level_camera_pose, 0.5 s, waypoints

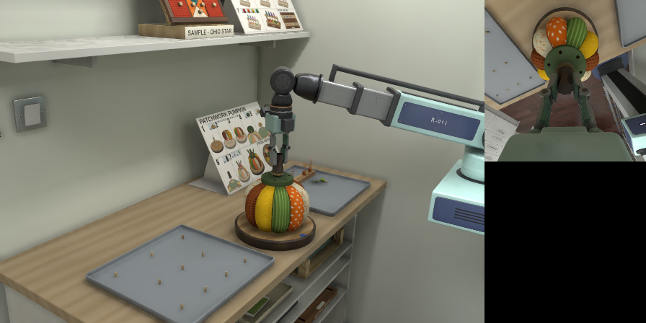R 116 425 1308, 0 100 0, 87 0 49, 24. Base. Camera 661, 1 32 95, 100 -2 0
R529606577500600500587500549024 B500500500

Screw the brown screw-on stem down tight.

R529606577500600500574500433000
